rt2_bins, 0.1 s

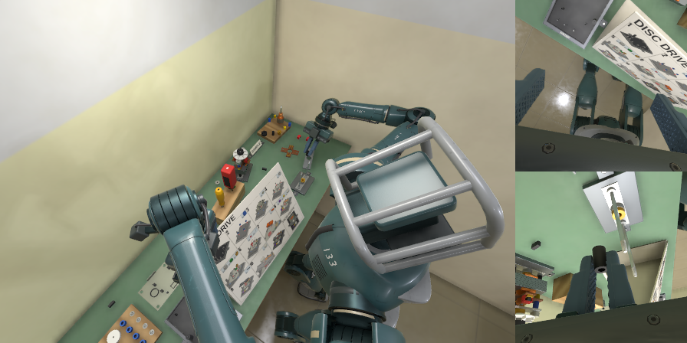R 195 -464 155, 25 43 -87, -88 48 -1, 13. L 393 138 432, 0 0 -100, 0 -100 0, 110. Base. Camera 233 274 958, 15 -58 -80, -97 -23 -1

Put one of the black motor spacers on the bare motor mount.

0 124 132 129 128 128 136 254 128 128 128 128 128 128 0 128 128 128
